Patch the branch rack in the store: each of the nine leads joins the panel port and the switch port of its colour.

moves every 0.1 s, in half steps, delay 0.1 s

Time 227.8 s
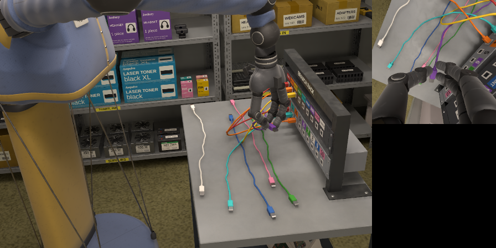C529 R549656530506600501578494562006t500485676i515513678m485515678e462538466

R500466563503438499500e516480522
R507472566504438499500e522480529
R516478565504438499500
R530494554504438499500
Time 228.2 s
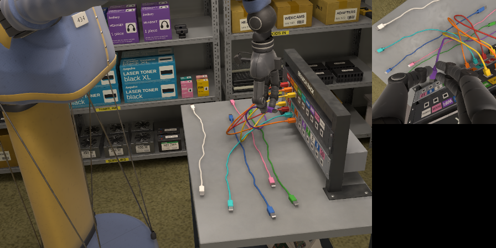C529 R549649542506600506544492589006t500485676i515513678m485515678e464532470

R540512543504440499500e545520536
R540534526504446501500e541532529
R533552515503454499500
R527560507503466499500
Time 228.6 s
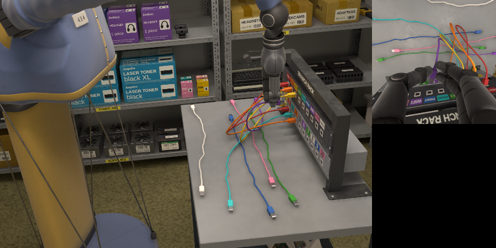C529 R557651551502599511503489599006t500485676i515513678m485515678e473533478

R523560506501478498500
R521560505
R521562505
R522558503e524538517
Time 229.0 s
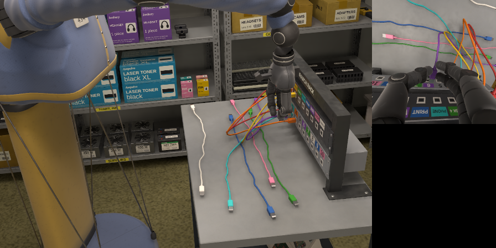C529 R563665552500599512485488598006t500485676i515513678m485515678e479541482

R520552504
R517538506
R511530504
R508520501
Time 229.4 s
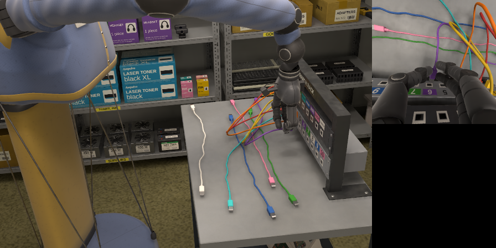C529 R567676552500599512485488598006t500485676i515513678m485515678e484547485

R506512502
R501506503
R499502504
hold
